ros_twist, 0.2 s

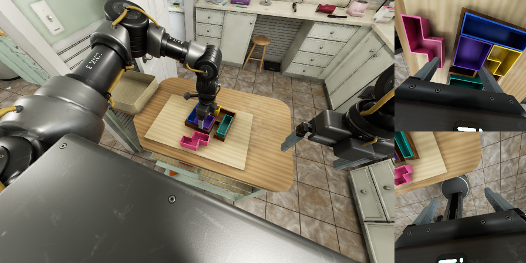R 342 -182 326, 0 0 -100, 0 -100 0, 110. L 511 149 110, 1 -1 -100, 100 -5 1, 94. Base. Head 23 57. Camera 115 26 633, 50 21 -84, 39 -92 0

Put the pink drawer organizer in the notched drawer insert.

right_twist: {linear: {x: 0.000, y: 0.000, z: 0.000}, angular: {x: 0.00, y: 0.00, z: 0.00}}
right_gripper: {position: 0.110}
left_twist: {linear: {x: -0.213, y: 0.033, z: -0.016}, angular: {x: 0.02, y: -0.03, z: 0.27}}
left_gripper: {position: 0.094}
cmd_vel: {linear: {x: 0.000, y: 0.000}, angular: {z: 0.00}}
head: {pan: 0.00, tilt: 0.00}
